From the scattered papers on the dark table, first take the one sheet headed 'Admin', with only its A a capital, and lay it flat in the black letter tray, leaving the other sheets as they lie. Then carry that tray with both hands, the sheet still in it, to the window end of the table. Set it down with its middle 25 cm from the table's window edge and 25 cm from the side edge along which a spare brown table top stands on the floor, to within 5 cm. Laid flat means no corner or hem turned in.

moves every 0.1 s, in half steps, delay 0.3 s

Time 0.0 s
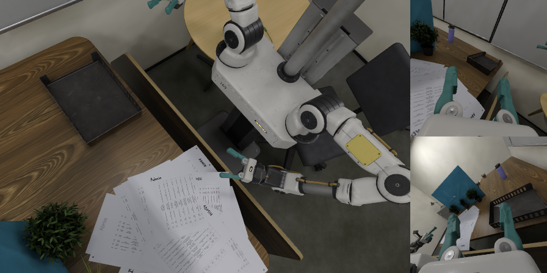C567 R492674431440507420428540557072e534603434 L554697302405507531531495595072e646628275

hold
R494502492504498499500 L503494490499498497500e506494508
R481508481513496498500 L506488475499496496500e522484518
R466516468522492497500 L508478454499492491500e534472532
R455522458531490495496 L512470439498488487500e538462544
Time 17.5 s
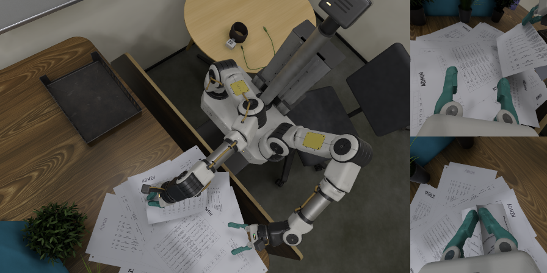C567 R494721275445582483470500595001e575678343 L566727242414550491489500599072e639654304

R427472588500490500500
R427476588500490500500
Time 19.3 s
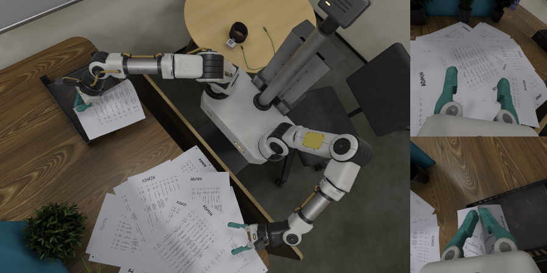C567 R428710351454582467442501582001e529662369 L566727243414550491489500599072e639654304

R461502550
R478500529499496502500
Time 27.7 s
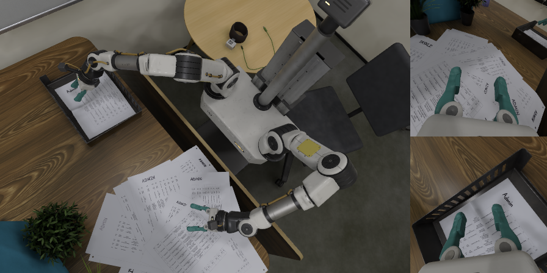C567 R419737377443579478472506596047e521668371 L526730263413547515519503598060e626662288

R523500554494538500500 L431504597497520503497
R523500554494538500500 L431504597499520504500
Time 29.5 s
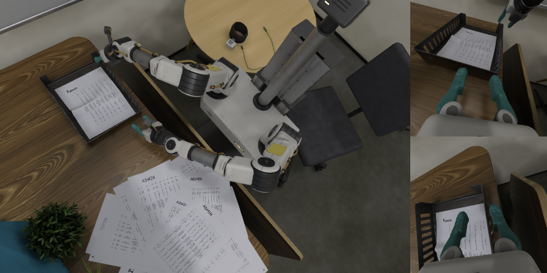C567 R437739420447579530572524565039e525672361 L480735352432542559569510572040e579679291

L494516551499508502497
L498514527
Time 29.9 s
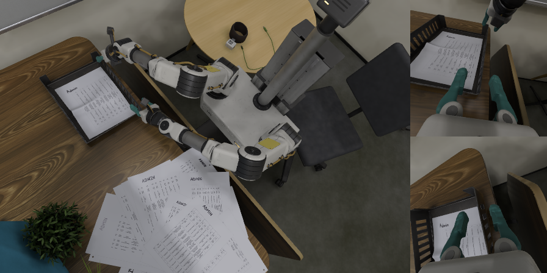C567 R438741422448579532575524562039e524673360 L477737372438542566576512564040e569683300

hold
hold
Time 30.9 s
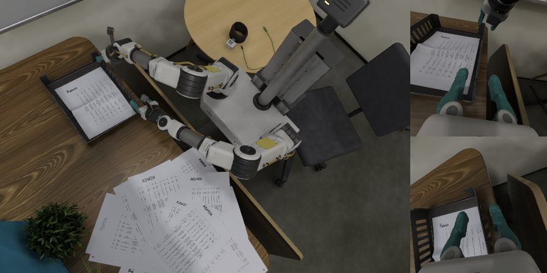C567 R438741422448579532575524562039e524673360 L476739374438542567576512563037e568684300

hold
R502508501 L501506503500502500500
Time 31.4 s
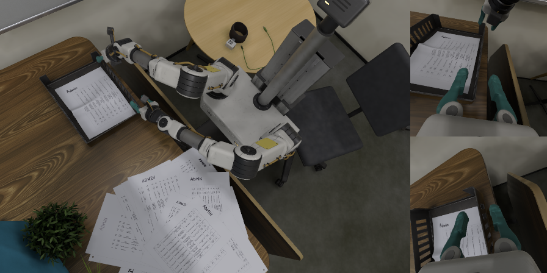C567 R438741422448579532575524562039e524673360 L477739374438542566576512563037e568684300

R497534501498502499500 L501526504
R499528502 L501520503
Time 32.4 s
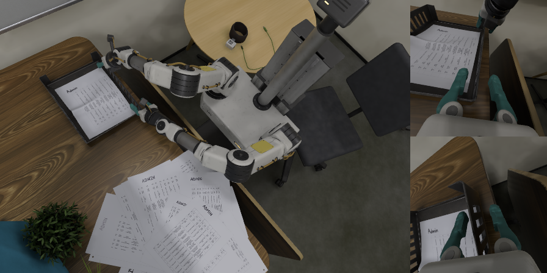C567 R437753423449580532576524561039e519677362 L476747375439542567577512563037e565692298

R503496499
hold
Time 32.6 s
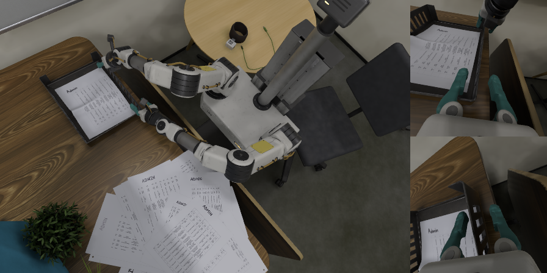C567 R437753423449580532575524561039e519676362 L476747375439542567577512563037e565692299

hold
hold
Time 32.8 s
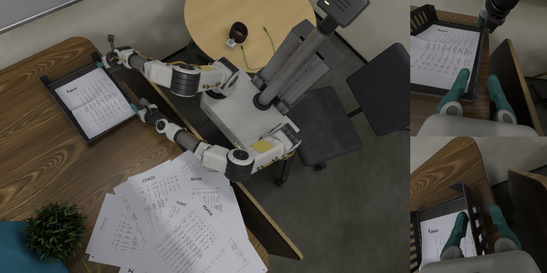C567 R437753423448580532575525561038e519676363 L476747375439542567577512563023e565692299

hold
hold
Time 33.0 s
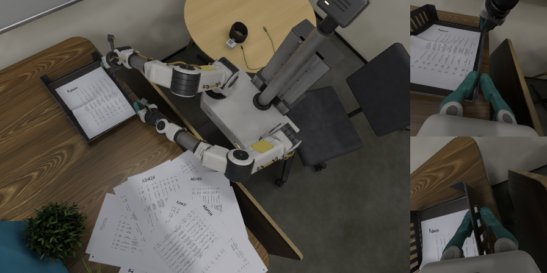C567 R437753423448580532575524561003e519676363 L476747375439542567577512563003e565692299

hold
hold
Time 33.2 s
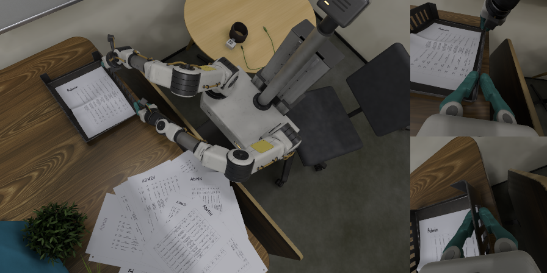C567 R437753423448580532575524562003e519676363 L476747375439542567577512563002e565692299

R502486501 L504484501
R502472501 L504470501499502504500
R502454501 L504452501499502504500
R500442500 L502442501
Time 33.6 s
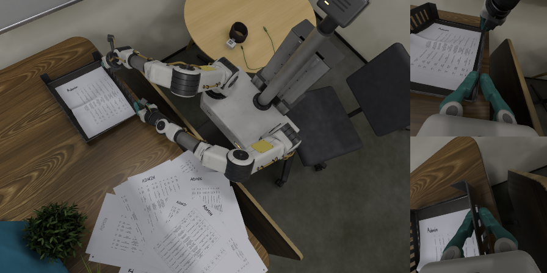C567 R437752423449580532575524562003e519676362 L476747375439542567577511563002e566691299

R490436499 L492436499
R475438500 L477438499
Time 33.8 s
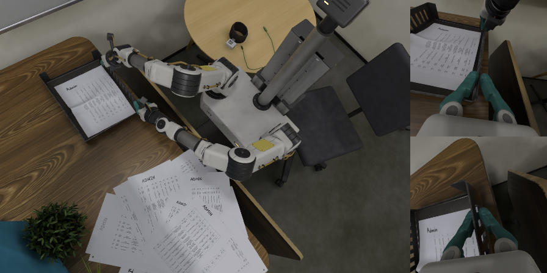C567 R437750423449580532575524562003e519676362 L476744375439542567577512563002e566689300

R453458502 L456456500
R436478502 L438476503
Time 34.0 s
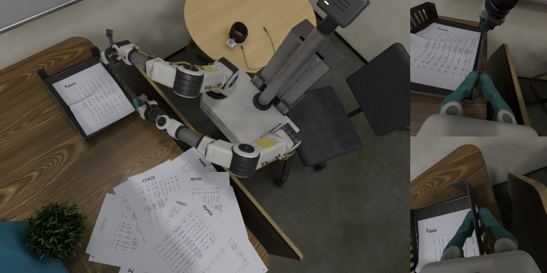C567 R436743423449580531575524562003e521674361 L475737375439542567577512562002e568682303

R425492503 L428492502
R422494502 L424496501
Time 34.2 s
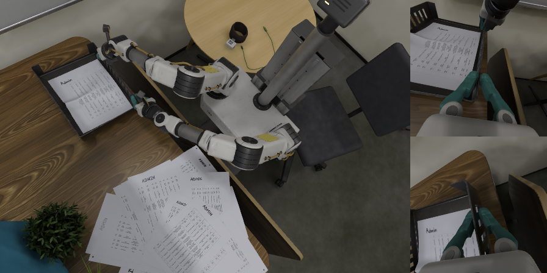C567 R434739423449580531575524562003e521675361 L473733375439542567577512562002e568679306

R423496503 L424496501
R426498501 L427498499
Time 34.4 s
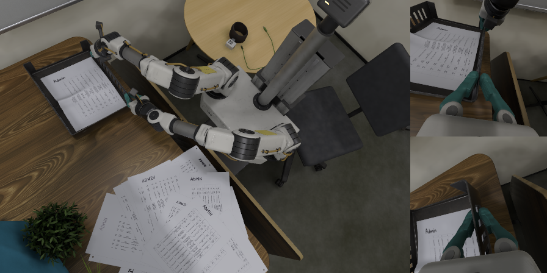C567 R425738423449580532575523561003e515680363 L464731376439542567577512562002e564680315

R432508503 L430510501
R441522502 L441524500
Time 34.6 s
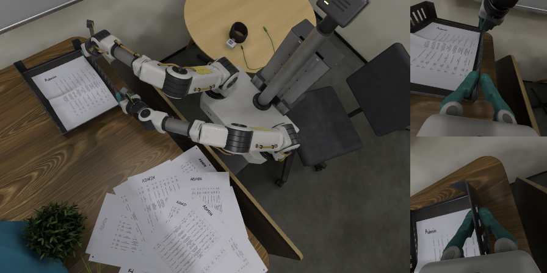C567 R419737423449580532575523561003e512682365 L458731376440542568578512562002e562682318

R462540500 L464542501
R485552499 L485554499
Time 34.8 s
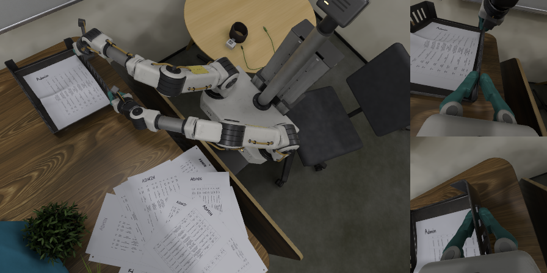C567 R412738424450580531575523561002e508687368 L451731376440542567578512562002e558688324

R500550500 L501554498
R504542499 L505546497
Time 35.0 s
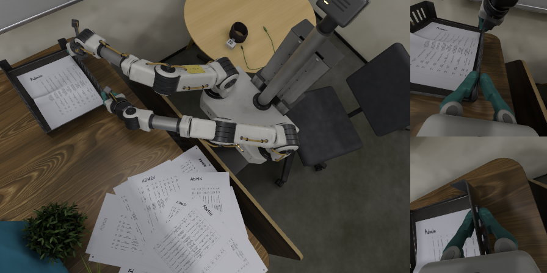C567 R405742424449580532575523561002e502693373 L444736376440542567578512562002e554701331

R504530499 L504534499
R504518501 L504522499
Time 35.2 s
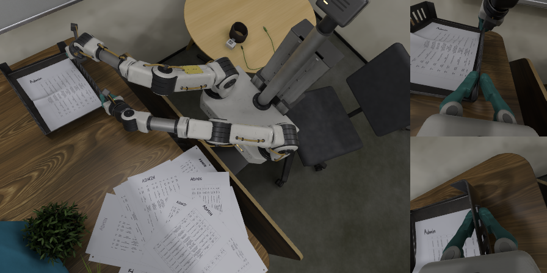C567 R405747424449580532575524561002e502695373 L444740376439542567577513562002e553704332

R502506501 L506510500
hold
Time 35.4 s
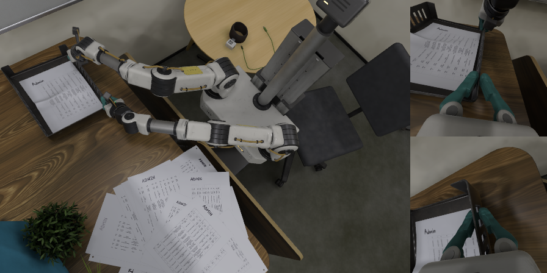C567 R405751424449580532575524562002e502697373 L444744376439541567577513562002e553707332

hold
hold
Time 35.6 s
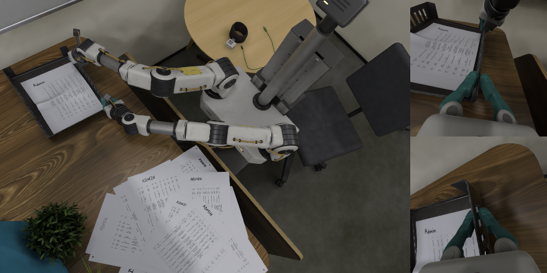C567 R405753424449580532575524562002e501698373 L444747376439541567577513562002e553710332

R503498499497502501532 L504498499498500499532
hold
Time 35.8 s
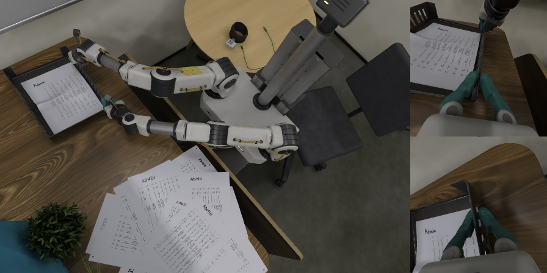C567 R405753424448580532575524562002e501698373 L444747376439541567577513562002e553710332

hold
hold
hold
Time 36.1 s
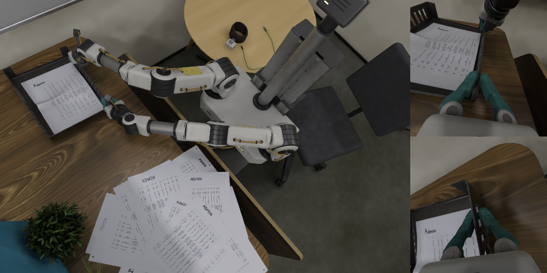C567 R405753424448580532575524562002e501698373 L444747376439541567577513563002e553710332

hold
R504494501 L506496500
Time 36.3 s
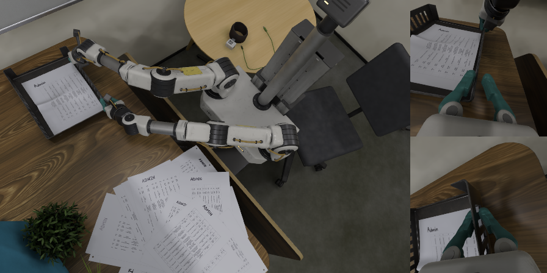C567 R405753424448580532575524562007e501698373 L444747376439541567577513562024e553710332

R504484499 L508488496
R507470498 L509476492
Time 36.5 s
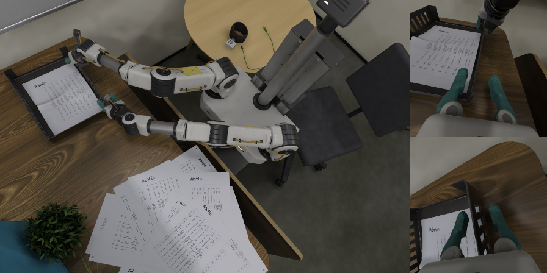C567 R405753424448580531575525561038e501698373 L444747376439542567577513562038e553710332

R508454496 L514460490
R510440495 L519452485
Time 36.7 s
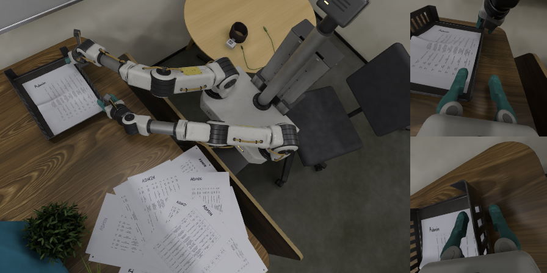C567 R405753424448580531575525561038e501698373 L444747376439542567577513562038e553709332

R518430491 L527448475
R526426485 L534450467
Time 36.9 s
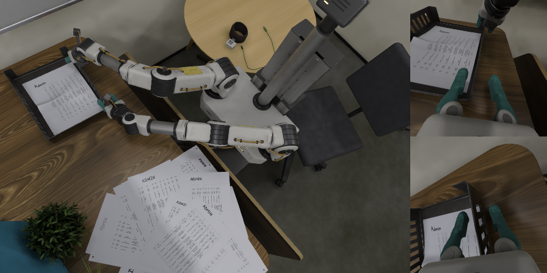C567 R405750424448580531575525561038e502696372 L444744375439542567577513562038e553704330

R531428483 L538456462
R531436483 L537464464
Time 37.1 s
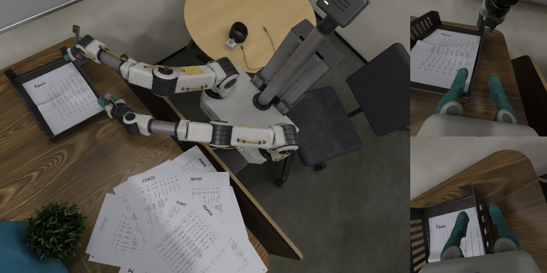C567 R406745423448580531575525561038e503694372 L446741375439542567577513562038e554701328

R528448486e523470487 L531472470
R523460488e520476490 L524476476
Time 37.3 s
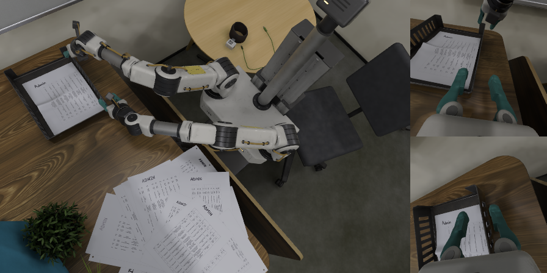C567 R408738422448580531575525561038e505691370 L448736371438542567577513563038e556694324

R515476492e510486495 L515484486
hold
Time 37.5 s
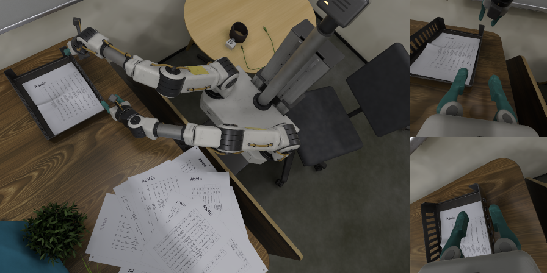C567 R411731420448580531575525561038e509685367 L452732367438542567577513563038e559687319

hold
L502500501
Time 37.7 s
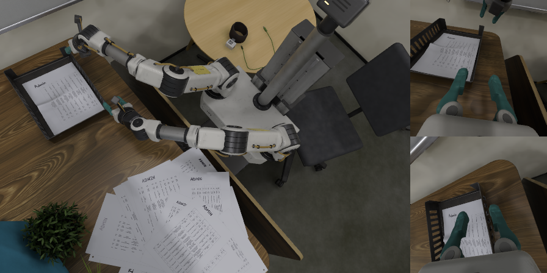C567 R413727419448580531575525561038e510683367 L454730365438542567577513563038e561685317

hold
hold
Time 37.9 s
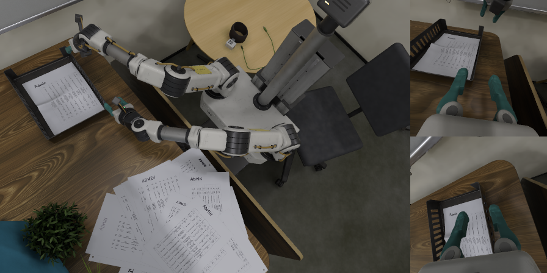C567 R413727419448580531575525561038e511683366 L455729365439542567577513562038e561685317

hold
hold
